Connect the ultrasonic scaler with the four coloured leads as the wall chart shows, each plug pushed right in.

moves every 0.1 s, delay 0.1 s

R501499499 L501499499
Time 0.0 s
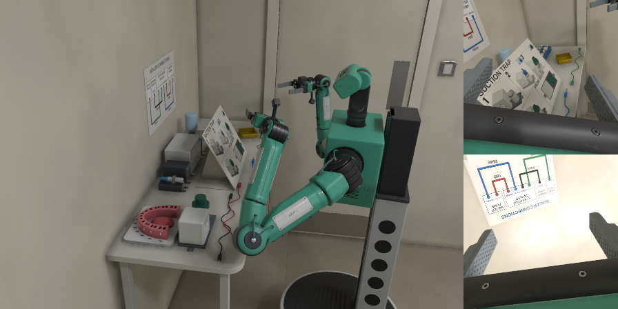C525 R567647748407507465535498406110e633733764 L531639632484508598593534512110e518706524

hold
L504499500500501500500
L507499501501503499500e501499498
L511498502501505498500e501497496
L514498503501507497500e500496496
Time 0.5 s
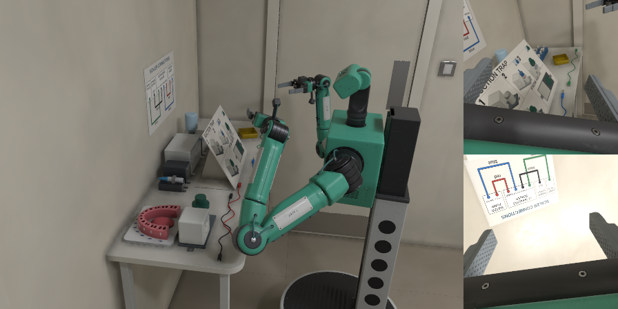C525 R567647748407508465535498406110e633733764 L533639633487507599594532510110e518706524

L518498503501510495500e501495494
L521497503501511494500e500495494
L524494503502512493500e500491494
L527493503503514490500e501491492
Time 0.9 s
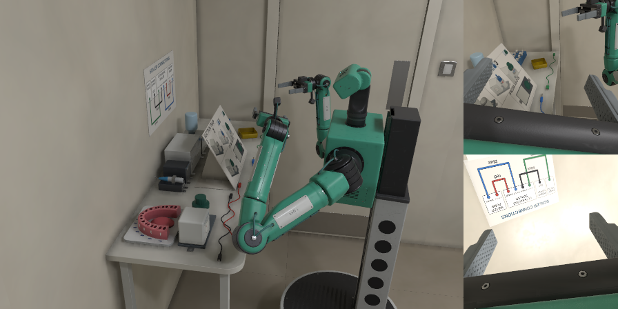C525 R567647748407508465535498406110e633733764 L541638635502506600597525496110e518703522

L527491501504515488500e502491491
L527488499504515487500e501491491
L525485497505514484500e503488490
L522481496505514481500e503487488
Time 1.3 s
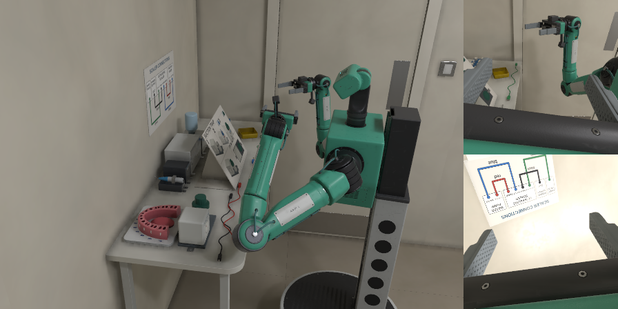C525 R567646748407508465535498406110e633733764 L552633635524499597597507476110e518698518

L518478494506513479500e504487489
L511475493507512476500e505488488
L503472493507510473500e505487488
L494470494507507470500e505486488
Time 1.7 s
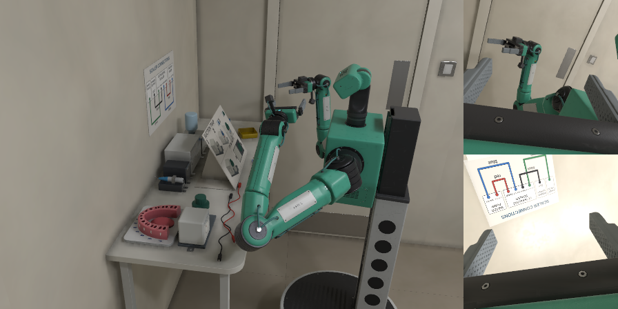C525 R567647748407507465535498406110e633733764 L558624633538480590588477458110e520691512

L484470494506504468500e507485486
L473473495506501466500e508486486
L462478495506498464500e509487486
L452485495505494463500e510487486
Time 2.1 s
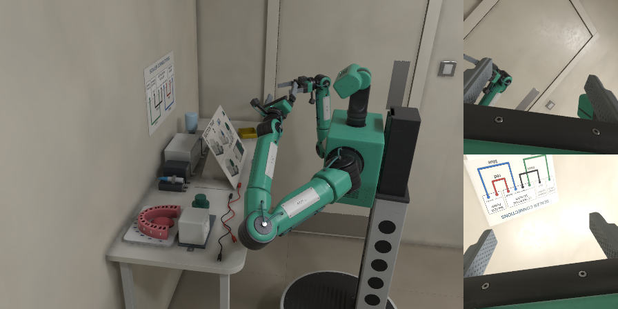C525 R567646748407507465535498406110e633733764 L549612631525456586565442452110e523684506

L443492495503491462500e511485484
L437502493502489461500e512485484
L433514490500486460500e513486484
L432527485499483460500e514488485
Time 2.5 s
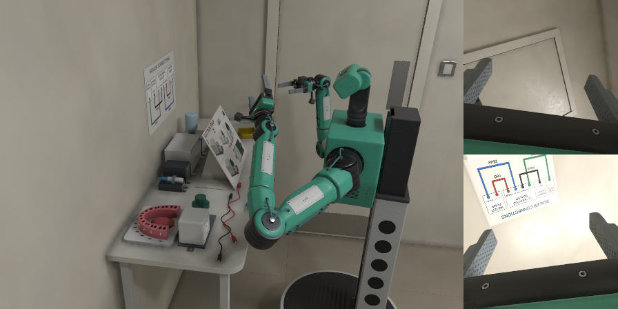C525 R567646748407507465535498406110e633733764 L526610630490450586535417456110e527678499

L435539481497481460500e514488485
L440550476495481460500e515487486
L447559471493481461500e515489488
L458565466491481462500e515490488
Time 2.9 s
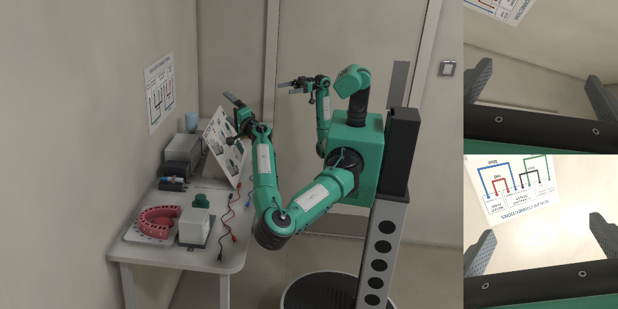C525 R567647748407508465535498406110e633733764 L494630621440480577486407465110e534673493

L470569462489481462500e514491488
L483570459488482463500e513493489
Re500500500 L495569458488483465500e514494490
Re500500501 L506567457488485466500e514494491
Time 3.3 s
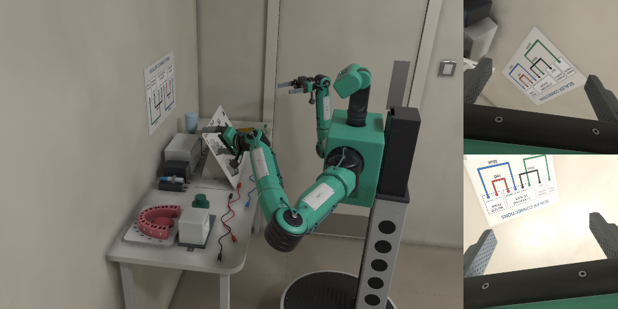C525 R567646748407508465535498406110e633733763 L482660604424532557446421471110e541669487

L515561458488487467500e514496492
L523554460488488468500e512496493
L529546463488490470500e510497493
L533539465489492472500e510498495
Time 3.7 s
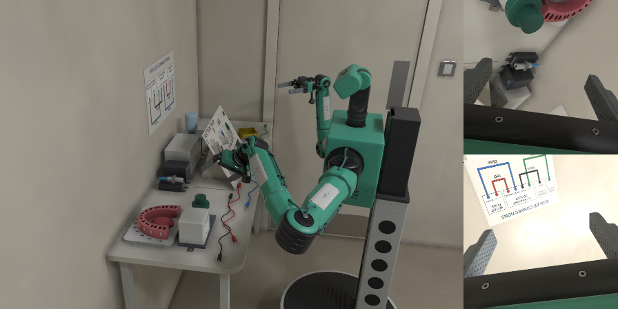C525 R567647747407508465535498406110e633733764 L490686587441573534420448470110e548667482

L534532469490494474500e510498494
L534525472492496476500
L533518476493497479500
L531514480493498482500
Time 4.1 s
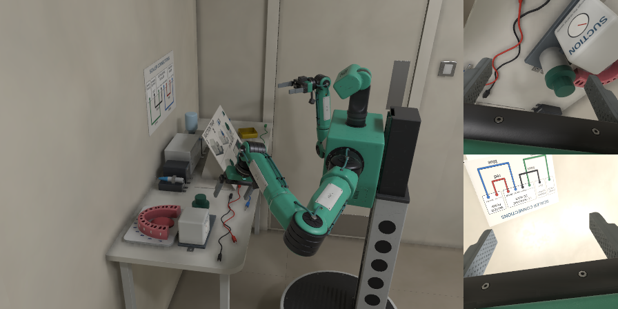C525 R567646747407508465535498406110e633733764 L502698574467592519409473469110e553667479

L527510483494498484500
L523507487496499487500
L519505490497499489500
L514503492497499492500
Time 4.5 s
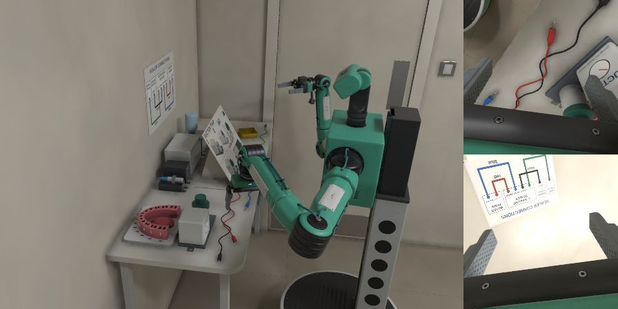C525 R567647747407508465535498406110e633733764 L515703566491599510405495468110e556667477

L508501495498500495500
L504500498
hold
hold
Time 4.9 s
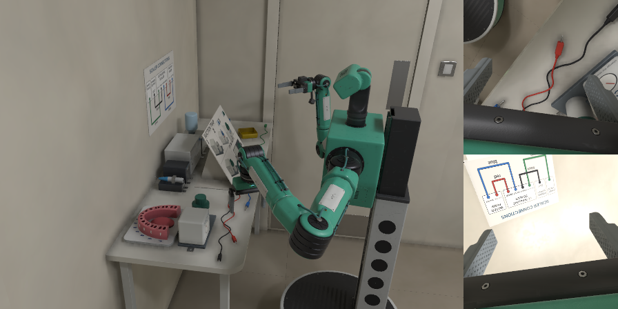C525 R566647747407508465535498406110e633733764 L518704564498600507405500468110e557668477

hold
hold
L501499500
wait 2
R500502496502499499500
R498505491505498497495 L500500500500500500496
R495508484509496495500 L499501500
R492512479511494493495 L499502499500500500497
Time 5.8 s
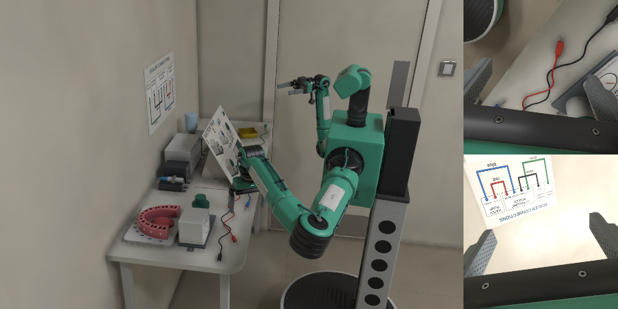C525 R566648746407511464536500407106e634732765 L518704564498600507405500468106e557668477

R490514475513493491500 L499502499
R490515473514493491496 L499502500500500500496
R491515474515493491500 L498503501
R491515474515493491497 L498503500500500501494
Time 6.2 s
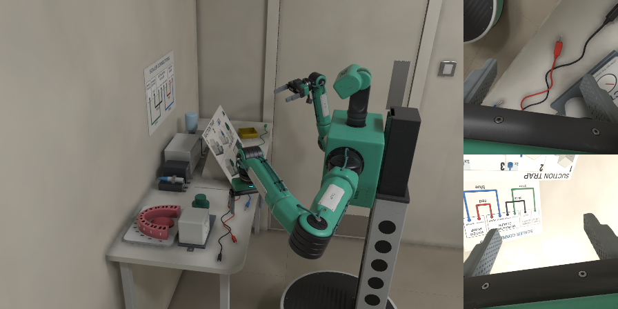C525 R561654736414529459546512412097e637725770 L517705564498600507405500468099e556668477

R490515473515492491500 L497503500
R491515474515492491496 L497504500501500500494
R491515474514493491500 L496505501
R491514475514493491496e497452517 L496505501500500500493e497497501
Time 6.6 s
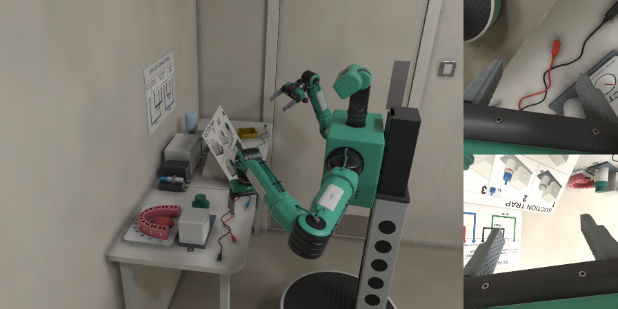C525 R556661724425551458559523422090e639709778 L515707564498600508405500468087e556668478

R491514476514493491500e484459513 L496506500
R491513477514493491496e463474506 L495505500500500501492
R491513476514493491500e447486499 L495507501
R490514474514493491495 L495507501500500500491
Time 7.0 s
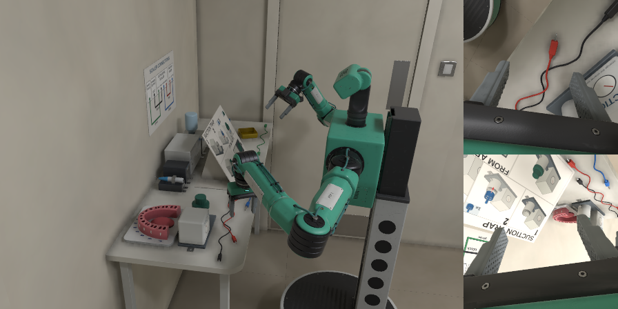C525 R552668714438569464570529435082e632693784 L513710565497600507405500468072e555667478

R490516472514492491500 L495507501
R489517471515492491496e444484488 L494507500500500500491
R488519470515493491500e452474488 L494508500
R488520469515493491494e454470485 L495509501500500500494
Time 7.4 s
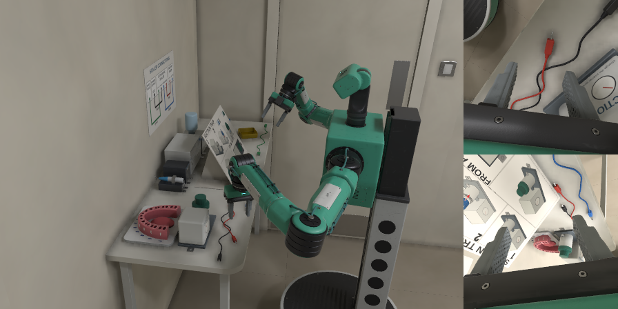C525 R548675704450582472580530448073e607687780 L510713565498600507405500468054e553668479

R487522466514493491500e454468481 L496509501
R486524465514493491494e456466479 L496508501500500501495
R485525464514493491500e456462473 L497507501e498501502
R484526462514493491494e456461469 L498507500501500500496
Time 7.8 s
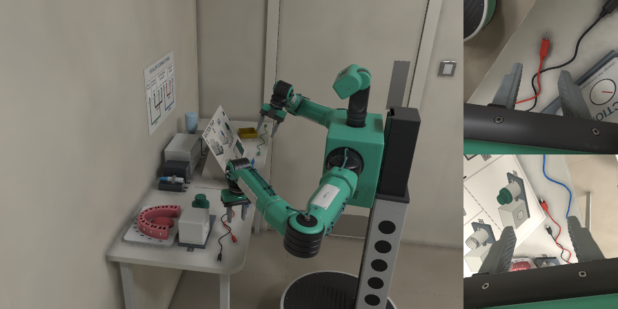C525 R540686688467594489590527465061e587673773 L508717566498600507405500468043e552669480

R483527461514493492500e456461462 L498507500
R483528461513493492495e456472456 L498507501500500500497
R483529462511494492500e460477453 L499506501
R483529462510494493494e462487450 L500506501
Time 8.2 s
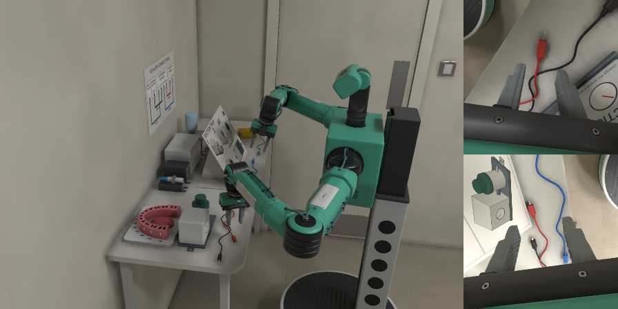C525 R532698672481598507596520480050e567657757 L506721566498600508405500468036e552669480

R483528462510494494500e463498446 L501505501
R483529461509495494494e468493444 L501504501
R483530461509495494500e472493442 L501503501
R483528462509495494496e475504442 L501503500500500500497
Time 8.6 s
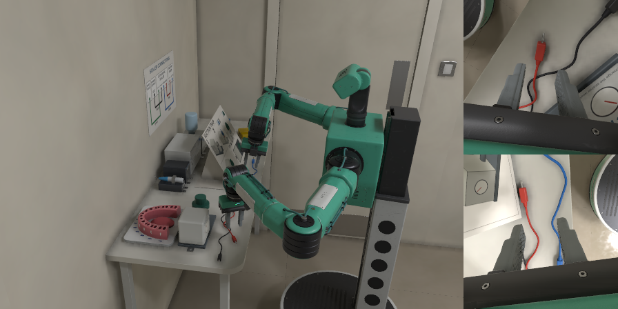C525 R525709658490598520599512490038e551652734 L506723566498600508405500468036e551669480

R484527464508495494500e479512445 L501503500
R485525466507495495500e485501446 L501502501
R489519473505496496500e491496456 L502501501
R493512482504498498500 L502501501
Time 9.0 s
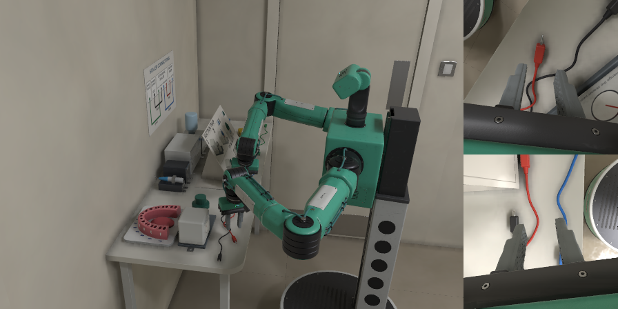C525 R517722642497594533600503498034e541653710 L505725566498600508405500468033e551670480

R497507491502499499500
R500502497500499500497
hold
R502499501499500500500
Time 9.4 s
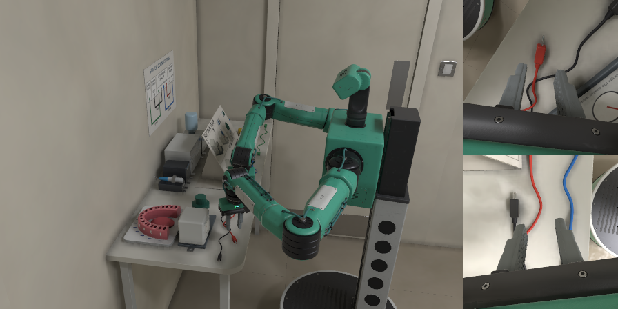C525 R514727635499593538600500501031e539653701 L506726566498600508405500468033e551670480

hold
R501499500
hold
hold
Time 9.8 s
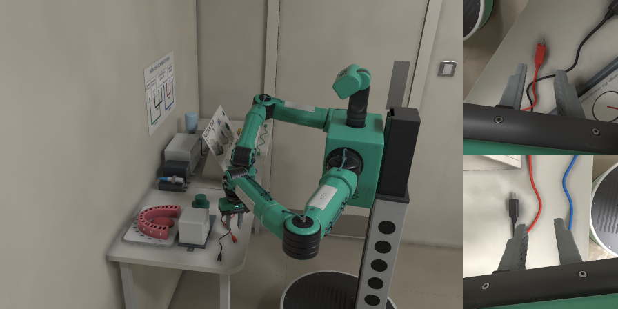C525 R514727635500593537600500501031e540653702 L506726566498600508405500468033e551670480

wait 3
R502498501
L502498501
hold
hold
L501499501
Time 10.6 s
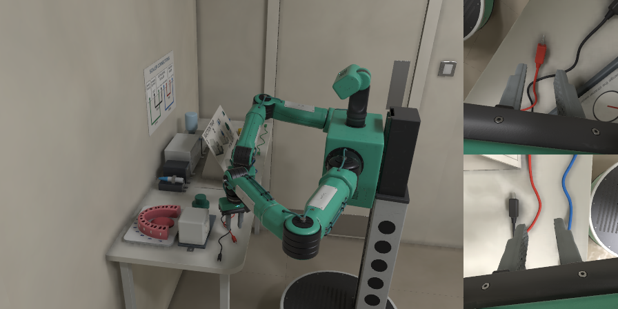C525 R514727635500593537600500501031e540653702 L506726566498600508405500468033e551670480

L501500501500500501497
L501505502
L501511503500500500496
L500519504
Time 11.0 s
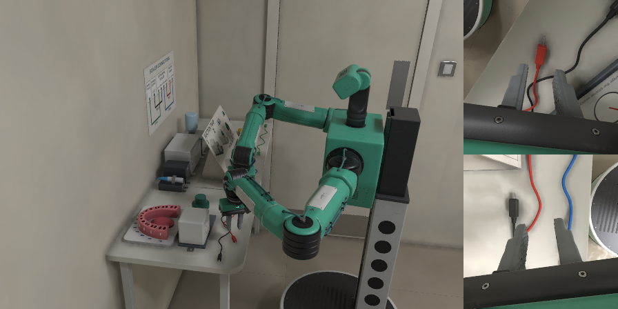C525 R514727635500593537600500501031e540653702 L506727566497600508405500468026e551670480

L500525505500501500500
L501523504
L501517503
R502499501 L501508502
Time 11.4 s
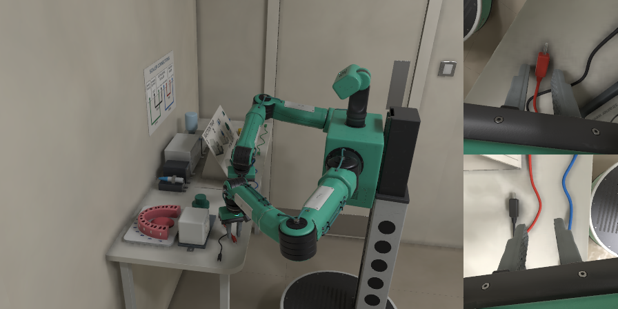C525 R514727635500593537600500501031e540653702 L506737568498600508405500469026e549672481

L501502501
hold
L501499500500500501474
hold
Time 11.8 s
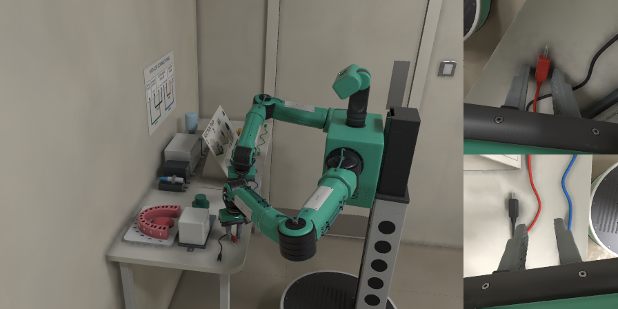C525 R514727635500593537600500501031e540653702 L506739568497600508405500469024e549673482

hold
hold
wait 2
L504493497500502500500
L507487492500503500500
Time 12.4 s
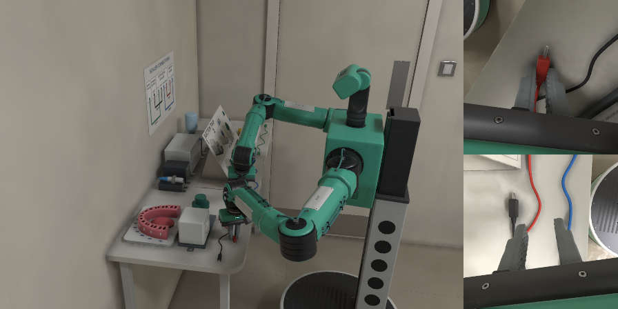C525 R514727635500593537600500501031e540653702 L506739568497600508405499469012e549673481

L510483487499505500500
L512482482499506500500
L512484479500506499500
L510488478500506499500
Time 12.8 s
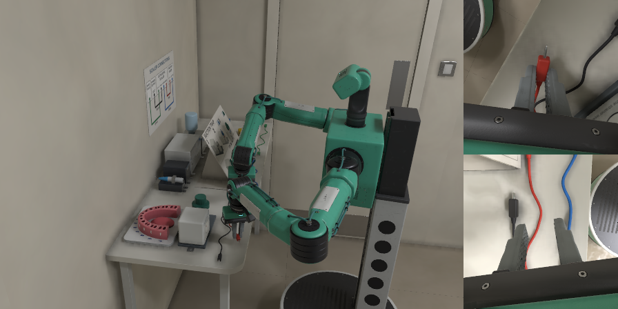C525 R514727635500593537600500501031e540653702 L509733562497600507403499476012e556671477

L508492478499506500500
L507495478499505500500
L506496478500504500500
L506496478500504500500
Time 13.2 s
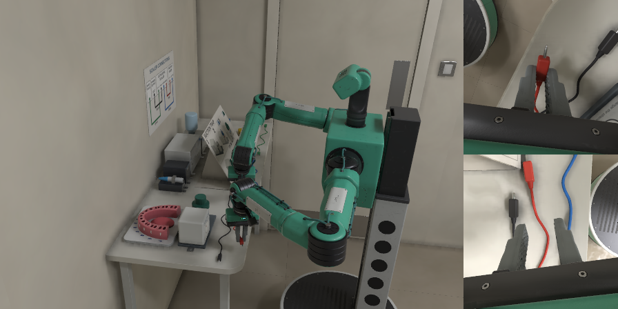C525 R514727635500593537600500501031e540653702 L512729551499600508401500485012e567670473

L506496478500504500500
L507496478499504500500
L507496478499504500500
L506496478500505500500
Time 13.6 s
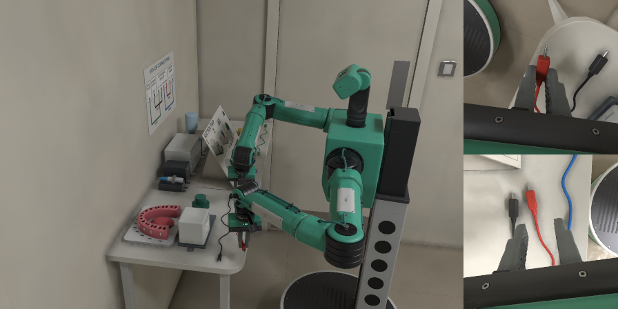C525 R514727635500593537600500501031e540653702 L514728541499600508400500491012e577668470

L505496480500504500500
L505497485499503500500
L504498492
hold
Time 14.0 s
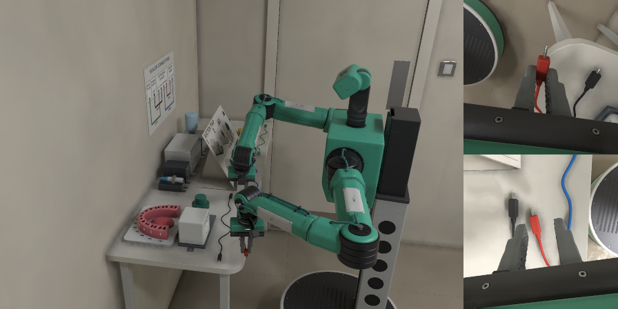C525 R514727635500593537600500501031e540653702 L516727533500600507400500497012e586667468

hold
hold
R499506499500498500497
R497514497500497500495
R495522496500496500500
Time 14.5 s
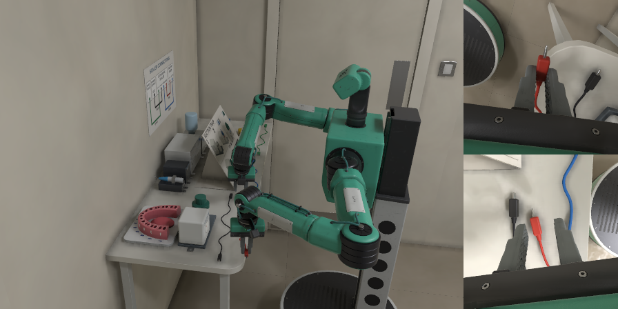C525 R514728635499593537600500503028e539654702 L516727533500600507400500497012e586667468

R494525497500495500500
R496522501500496501500
R500515504 L501498501
R502507503
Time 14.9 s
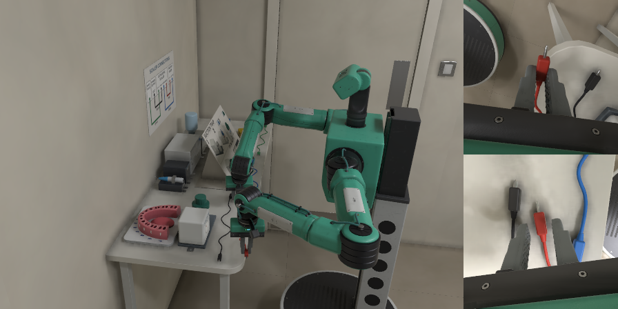C525 R511738634497593537600500509026e538659699 L516727533500600507400500497012e586667468

R501501501500500500500
hold
R501499501
R501499501500500500474
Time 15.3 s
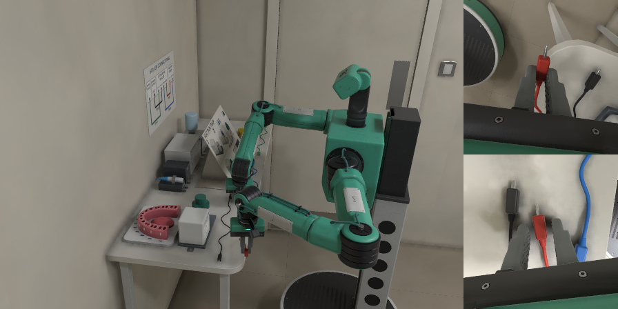C525 R511740634497593537600500509026e538660699 L516727533500600507400500497012e586667468

hold
hold
hold
hold
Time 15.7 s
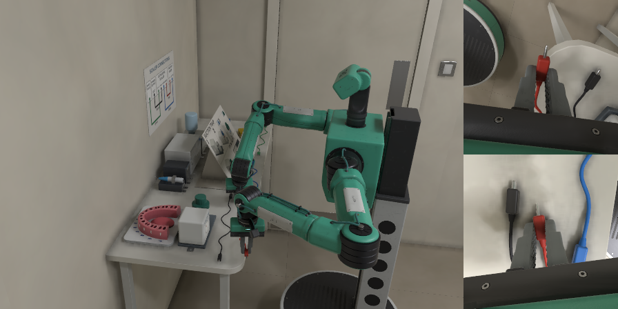C525 R511740634497593537600500509012e538660699 L516727533500600507400500497012e586667468

hold
L501498500
R501496501e500497498 L501495500e499500499
R501491501e500493498 L501491501e499495499
R501487500e499489498 L501488501e499489500
R502484501e499486498 L502485501e499485500
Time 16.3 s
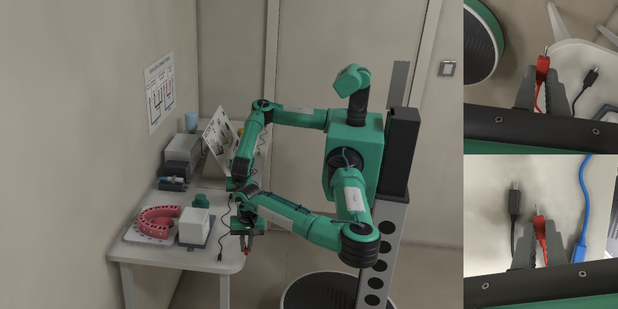C525 R511737634497593537600500509012e538659699 L516724533500600507400500497012e586667468

R502481501e500482499 L501480501e500481500
R501478501e500482499 L501477501e500482500
R501475500e500480499 L501475500e500484500
R501476500e500479499 L501476500e500481500
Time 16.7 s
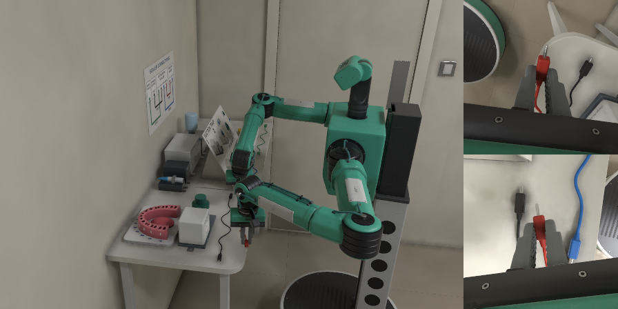C525 R511729634497593537600500509012e538651700 L516716533500600507400500497012e586659468

R501480501e499481498 L501480501e499479500
R501479501e500481499 L501479501e499479500
R501482501e499483498 L501481501e499481500
R501479501e500482499 L502479501e499481499
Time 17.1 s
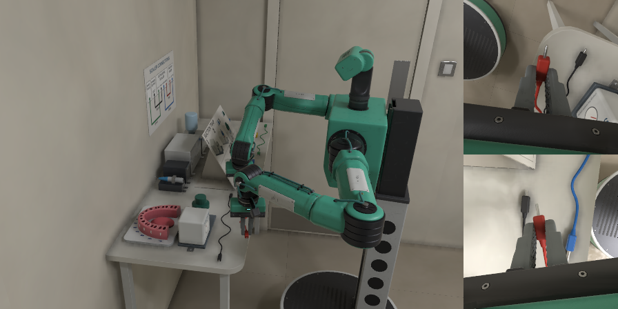C525 R511720634497593537600500509012e538642700 L516707533500600507400500497012e586651468

R502479501e499481498 L501479501e499481500
R502479501e499480498 L502479500e499480500
R501478500e500479499 L501477500e499477500
R501478500e499480498 L501478501e499478500
